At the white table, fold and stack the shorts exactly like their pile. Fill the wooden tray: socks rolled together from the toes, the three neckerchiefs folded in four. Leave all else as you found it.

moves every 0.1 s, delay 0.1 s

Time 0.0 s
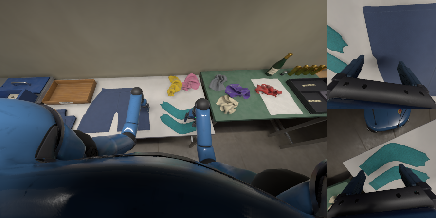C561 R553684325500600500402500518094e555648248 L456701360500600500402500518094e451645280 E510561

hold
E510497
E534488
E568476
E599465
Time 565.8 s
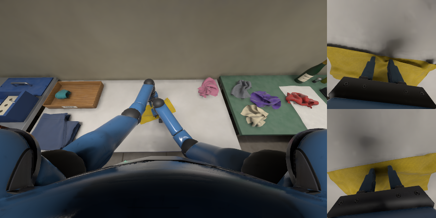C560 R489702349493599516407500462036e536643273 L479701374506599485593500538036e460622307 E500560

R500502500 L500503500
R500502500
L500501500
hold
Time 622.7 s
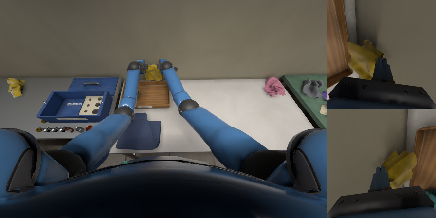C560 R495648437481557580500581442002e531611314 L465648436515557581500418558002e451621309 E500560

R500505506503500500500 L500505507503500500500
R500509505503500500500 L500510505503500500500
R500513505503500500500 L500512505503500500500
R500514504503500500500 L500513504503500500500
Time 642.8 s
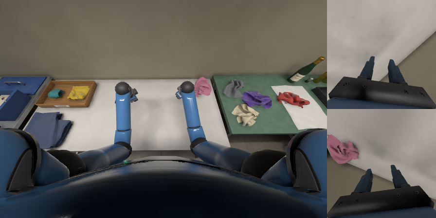C560 R537665376502588548418529451052e549644275 L447662367500591542450463578040e447645271 E500560

R528503510502510505500
R528503510502510505505
R528503510502510504500
R528503509501510504500
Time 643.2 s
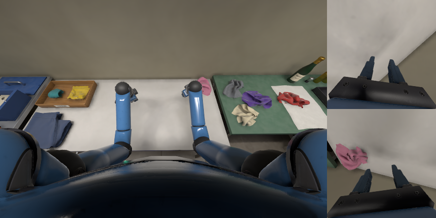C560 R549667381503587550409524465057e552643276 L447662367500591543450463578040e447645271 E500560

R528503509501510504500
R527503510502510504504
R526502510502510504500
R526502509502510505500
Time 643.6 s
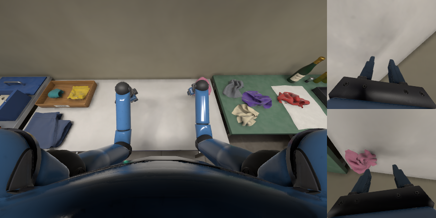C560 R561668385505586551404518479061e556642279 L447662367500591542450463578040e447645271 E500560

R525503509502510505500
R524503508502510504504
R523502508502510504500
R522502507501510504500
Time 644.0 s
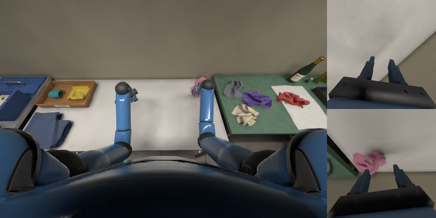C560 R572670389507585553401511495065e559641281 L447662367500591542450463578040e447645271 E500560

R520502507501510504500
R517502506502510504505
R515501505502510505500
R513501505502509504500
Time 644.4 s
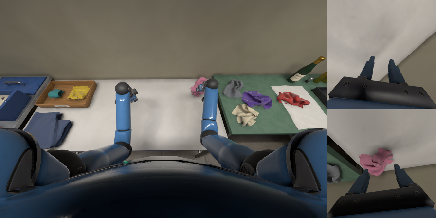C560 R580671392509584553401504510070e561640284 L447662367500591542450463578040e447645271 E500560

R508500503501506502500
hold
R500500499500500500500
hold
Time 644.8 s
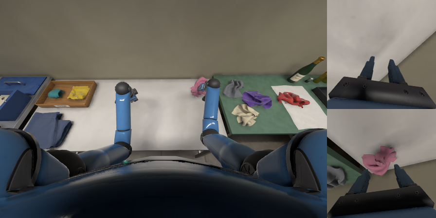C560 R582671393510584554401502515070e562639284 L447662367500591542450463578040e447645271 E500560

R500500500500500500496
R499502504501500500500
R497505507502501500493
R495507510503501500500
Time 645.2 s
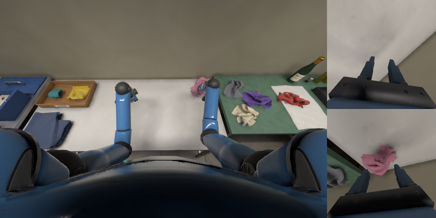C560 R581672394510583555401502516063e562639285 L447662367500591542450463578040e447645271 E500560

R494507511503501500497
R494508512503501499500
R494509513502502499497
R494509514502502500500
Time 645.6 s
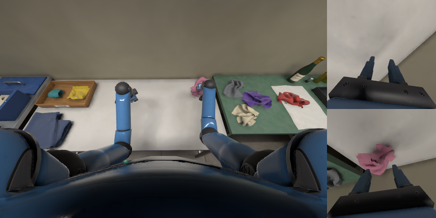C560 R579676399512581557402502518057e561638286 L447662367500591542450463578040e447645271 E500560

R493510515503501500497
R492511516503501500500
R493511516503501500496
R493510515503501500500
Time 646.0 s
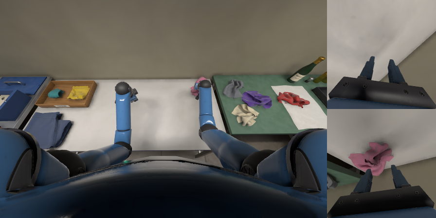C560 R575681407513578561402501520050e559635292 L447662367500591542450463578040e447645271 E500560

R492510515503501499497
R492511515502501499500
R493510515502502500497
R494510515503502500500
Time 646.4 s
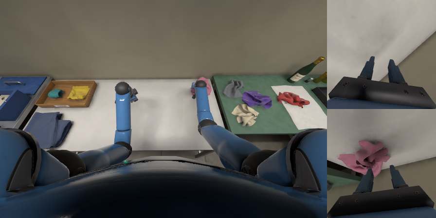C560 R572686414515576563403501522044e558631297 L447662367500591542450463578040e447645271 E500560

R494509514503501500497
R494508512503501500500
R495507511503501500497
R496507509502501500500
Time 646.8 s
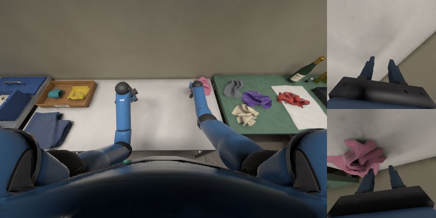C560 R570690419516573566403500524038e557627303 L447662367500591542450463578040e447645271 E500560

R496505508502501499500
R497503504
hold
hold
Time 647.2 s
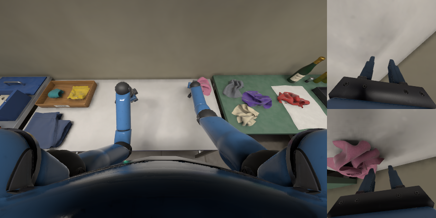C560 R569691421518572567403501525038e556624306 L447662367500591542450463578040e447645271 E500560

hold
R500499500 L500502500
Re500510497 L500506500e500507500
R500499500e500518494 L500511500e500512500
Re500522494 L500514500e500516501
Re500521495 L500515500e500516500
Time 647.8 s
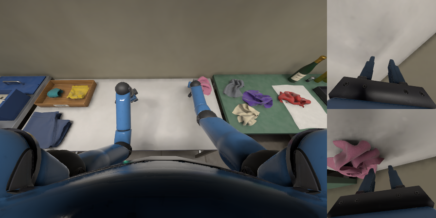C560 R569688421518572567403501525038e556627304 L447662367500591542450463578040e447646271 E500560

Re500522496 L500517499e500518500
Re500521496 L500517499e500518500
R500500500e500519497 L500516500e500516500
Re500515498 L500513500e500514500
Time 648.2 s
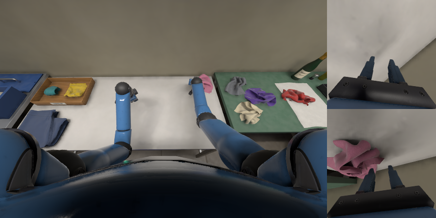C560 R569680421518572567403501525038e556628303 L447662367500591542450463578040e447646271 E500560

R500500500e500511499 L500510500e500510500
Re500506499 L500505500e500506500
hold
hold
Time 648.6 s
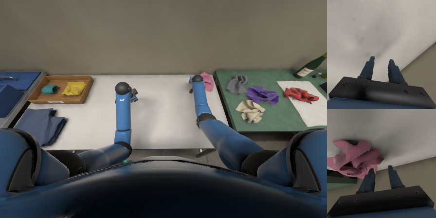C560 R569676421518572567403501525038e556627302 L447662367500591542450463578040e447645271 E500560

hold
hold
R500501501501499500500
R500503503501498500500
R500506504501498500500
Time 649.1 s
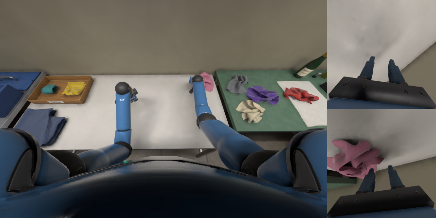C560 R569677422517571568403500524038e556627302 L447662367500591542450463578040e447645271 E500560

R500507506501498500500
R500510507501498500500
R499510508501498500500
R499510508501497500500
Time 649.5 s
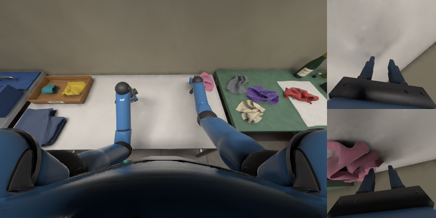C560 R569681425515570569402500521038e557624306 L447662367500591542450463578040e447645271 E500560

R500510507501497500500
R500508505501498500500
R500506502501498500500
R500504501
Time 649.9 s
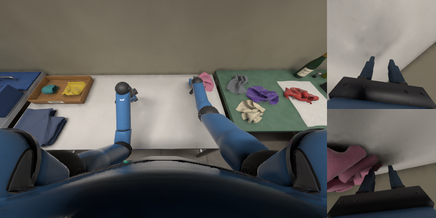C560 R568685428512569571401500517038e558620309 L447662367500591542450463578040e447645271 E500560

R500503500
R500503500
R500503500
hold
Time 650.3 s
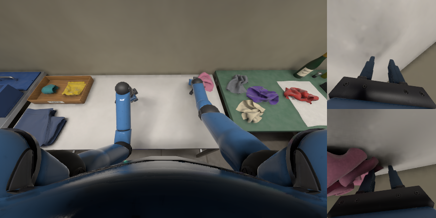C560 R568686428512569571401500517038e558619311 L447662367500590543450463578040e447645271 E500560

R500503499
hold
R500503499499500501500
hold
hold
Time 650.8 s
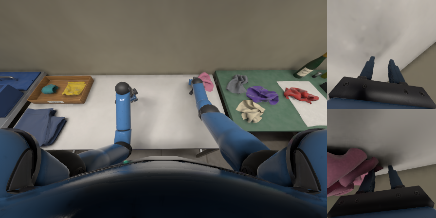C560 R568686428512569571401500517038e558619311 L447662367500591543450463578040e447645271 E500560

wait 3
R500502499500500500494
hold
hold
R500502500499500501500 L500500500
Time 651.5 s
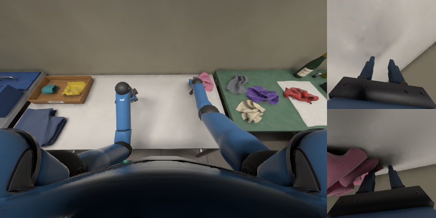C560 R568686428512569572401500517033e558620310 L447662367500591543450463578040e447645271 E500560

hold
hold
R500502499
R500502499499500500495
hold
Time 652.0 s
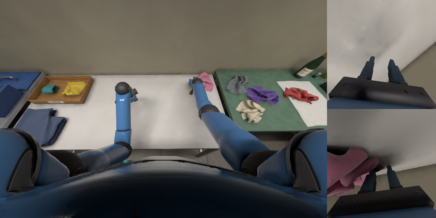C560 R569686428512569571401500516028e558619311 L447662367500591543450463578040e447645271 E500560

hold
R500502499500500501497
hold
hold
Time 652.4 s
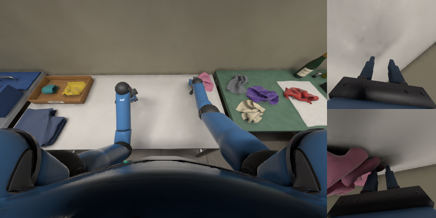C560 R569686428511569571401499516025e558620310 L447662367500591543450463578040e447645271 E500560

hold
R500502500499500500497
hold
hold
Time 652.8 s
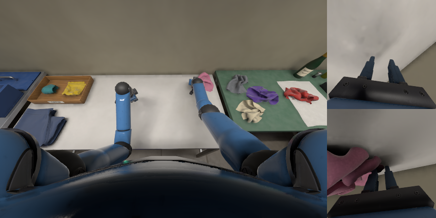C560 R569686428511569571401500516022e558619311 L447662367500590543450463578040e447645271 E500560

R500502499500500500500
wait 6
R500502499499500500494
hold
hold
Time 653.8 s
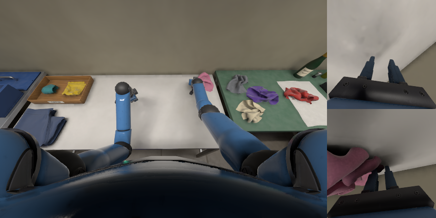C560 R569686428512569571401500516022e558619311 L447662367500591543450463578040e447645271 E500560

hold
hold
hold
R500502500500500501494
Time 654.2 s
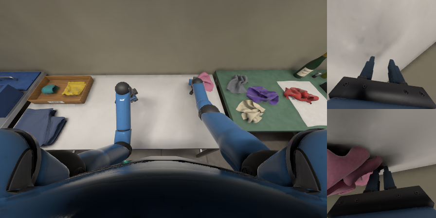C560 R569686428512569571401500516016e558619311 L447662367500591543450463578040e447645271 E500560

hold
hold
hold
R500502499499500500497
hold
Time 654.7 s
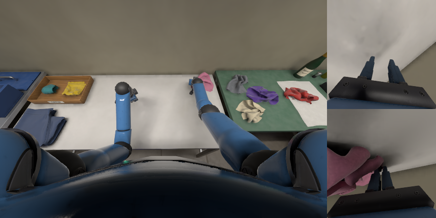C560 R569686428511569571401499516005e558619311 L447662367500591543450463578040e447645271 E500560

hold
hold
R500502499500500500495
hold
hold
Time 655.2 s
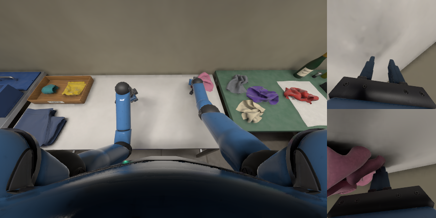C560 R569686428511569571401499516002e558620310 L447662367500591543450463578040e447645271 E500560

hold
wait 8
R498499498
R497496497
R497493498
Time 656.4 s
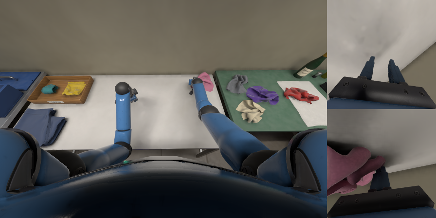C560 R568685427511569571401499516002e558621309 L447662367500591542450463578040e447645271 E500560

R496490498
R495489497
R495489496
R496488496
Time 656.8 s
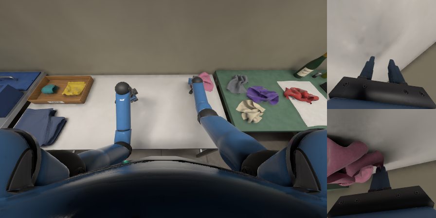C560 R566681426511569571401499516002e557624306 L447662367500591542450463578040e447645271 E500560

R496488497
R495490497
R496490497
R497491497
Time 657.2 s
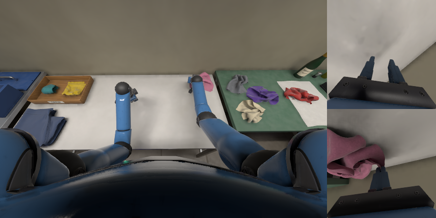C560 R564676424511569571401499516002e556627303 L447662367500591542450463578040e447645271 E500560

R497493497
R498496499
hold
hold
